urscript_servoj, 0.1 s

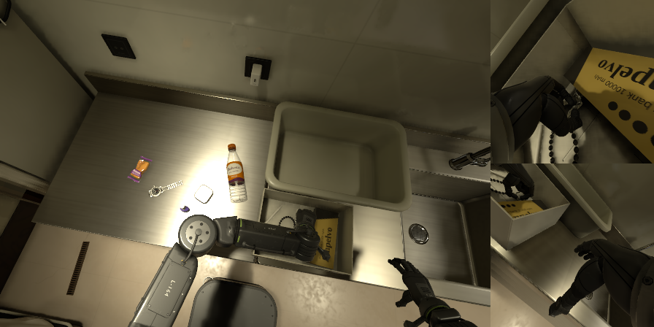R joints 60 116 -70 131 86 -40 16, 356 -427 913, 0 0 -100, 100 10 0, 81, tips 13 -18 100, 18 96 101, 4 96 102, -11 96 99, -24 94 81. L joints 82 -5 -99 83 46 -72 81, 496 -172 816, 0 0 -100, -96 28 0, 3, tips 15 -27 91, 16 -47 91, 5 -37 53, -9 -36 47, -18 -35 43. Torso joints 632. Base. Camera 333 52 1666, 38 2 -92, 17 -98 5
servoj([1.0515, 2.0312, -1.2183, 2.2804, 1.4963, -0.7030, 0.2720]) # right
rq_move(0) # right
set_thumb([0.013, -0.018, 0.100]) # right
set_index([0.018, 0.096, 0.101]) # right
set_middle([0.004, 0.096, 0.102]) # right
set_ring([-0.011, 0.096, 0.099]) # right
set_little([-0.024, 0.094, 0.081]) # right
servoj([1.4259, -0.0861, -1.7279, 1.4421, 0.7947, -1.2599, 1.4182]) # left
rq_move(247) # left
set_thumb([0.015, -0.027, 0.091]) # left
set_index([0.016, -0.047, 0.091]) # left
set_middle([0.005, -0.037, 0.053]) # left
set_ring([-0.009, -0.036, 0.047]) # left
set_little([-0.018, -0.035, 0.043]) # left
set_torso([0.632])
set_base([0.000, 0.000, 0.0000])

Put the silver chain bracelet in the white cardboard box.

set_thumb([0.014, -0.017, 0.100]) # right
set_index([0.018, 0.096, 0.100]) # right
set_little([-0.024, 0.094, 0.082]) # right
rq_move(234) # left
set_thumb([0.015, -0.025, 0.091]) # left
set_index([0.016, -0.049, 0.091]) # left
set_little([-0.018, -0.034, 0.042]) # left
